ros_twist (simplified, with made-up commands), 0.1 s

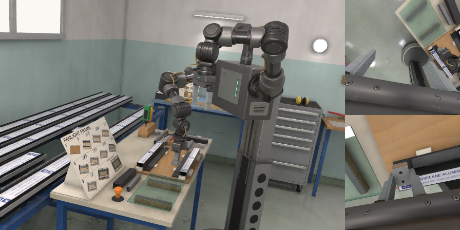R 419 51 911, 0 0 -100, -61 -79 0, 29. L 487 370 1310, 0 0 -100, 0 -100 0, 110. Base. Camera 1107 1550 1593, -38 -89 -25, -93 36 11

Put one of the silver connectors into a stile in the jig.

right_twist: {linear: {x: -0.003, y: 0.019, z: -0.108}, angular: {x: 0.00, y: 0.00, z: 0.00}}
right_gripper: {position: 0.000}
left_twist: {linear: {x: 0.000, y: 0.000, z: 0.000}, angular: {x: 0.00, y: 0.00, z: 0.00}}
left_gripper: {position: 0.110}
cmd_vel: {linear: {x: 0.000, y: 0.000}, angular: {z: 0.00}}
